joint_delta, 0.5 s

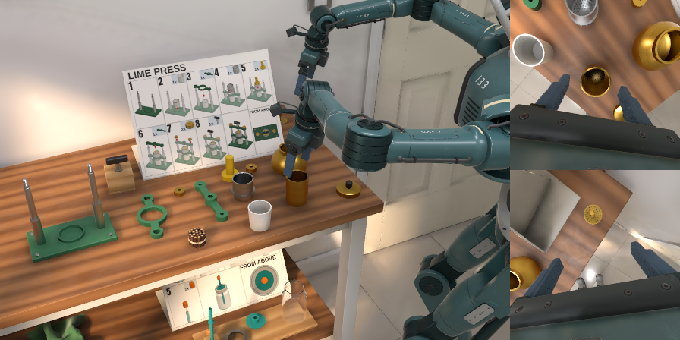R joints 104 36 -108 73 -85 74 -143, 610 -244 152, 23 -1 -97, -2 -100 1, 110. L joints 100 36 -103 97 -92 75 -131, 516 140 122, 20 -3 -98, -23 -97 -1, 78. Torso joints 399. Base. Camera 155 1408 993, 29 -78 -56, -94 -34 -1

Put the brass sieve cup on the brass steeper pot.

R386380515240496418377500 L500500500501500500500500
